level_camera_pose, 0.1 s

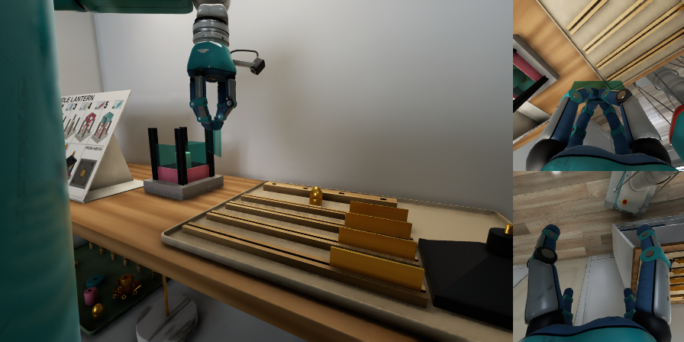R 369 -66 -113, 0 100 0, -15 0 99, 126, tips 0 -73 123, 72 0 123, 0 72 123, -72 0 123. L -78 3 417, -2 100 -3, 94 0 -34, 2, tips 0 8 123, 8 0 123, 0 -8 123, -8 0 123. Base. Head 51 12. Camera 984, 0 21 98, 100 0 0
R592483222500600500485500599126t500500500i500500500m500500500r500500500 L481501354498600497594500466002t500500500i500500500m500500500r500500500 B500500500 E500500

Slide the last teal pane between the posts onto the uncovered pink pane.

L472495366497600496585500447000t500488493i484500490m500516490r518500489
